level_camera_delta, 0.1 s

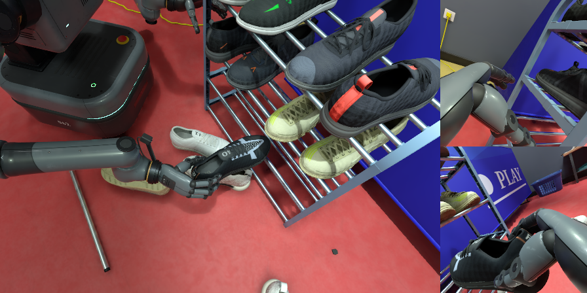R 5 648 256, 82 38 44, 53 -18 -83, 59, tips 18 0 124, 26 75 125, 6 76 124, -15 74 121. L -5 565 783, 63 38 -68, -77 23 -59, 96, tips 17 13 122, 29 -106 123, 6 -107 125, -18 -107 121. Camera 935, 4 89 46, 100 -5 0

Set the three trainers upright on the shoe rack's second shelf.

R543501521499495501485t504542496i498477494m500491498r500494499 L500500500
